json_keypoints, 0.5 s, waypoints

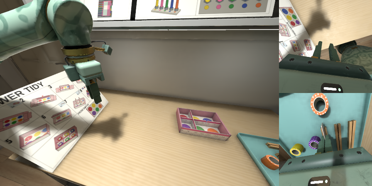R 467 -532 841, 0 0 -100, 100 -1 0, 1. L 440 213 1056, 1 -1 -100, -56 -83 0, 24. Base. Camera 224 18 1238, 82 17 -55, 21 -98 0
{"right": {"points": [466.4, -532.3, 960.5, 456.5, -532.2, 840.5, 477.5, -532.5, 840.6]}, "left": {"points": [438.3, 214.1, 1175.6, 427.3, 195.1, 1055.6, 452.1, 231.5, 1055.6]}, "base": [0.0, 0.0, 0.000]}

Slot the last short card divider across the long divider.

{"right": {"points": [465.8, -531.6, 998.9, 456.3, -531.2, 878.8, 476.2, -532.2, 878.9]}, "base": [0.0, 0.1, 0.000]}
